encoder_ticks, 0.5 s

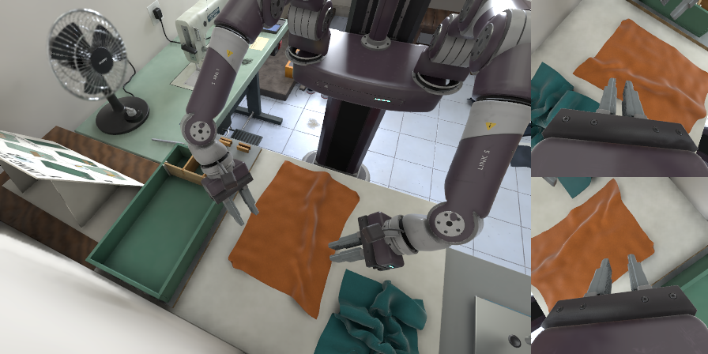R joints 8 34 40 54 -135 -49 -101, 603 -150 101, 27 50 -83, 89 -46 1, 31. L joints 2 42 29 62 -122 -48 -111, 608 69 100, 25 -62 -74, -93 -37 0, 16. Torso joints 703. Base. Camera 814 15 657, -49 -25 -84, -39 92 -4
2144,2440,2500,2663,513,1496,901,31,2075,2527,2374,2748,659,1496,784,16,703,0,0,2048

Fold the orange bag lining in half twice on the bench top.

2109,2417,2529,2710,373,1448,768,51,2082,2630,2368,2672,613,1301,587,51,703,0,0,2048
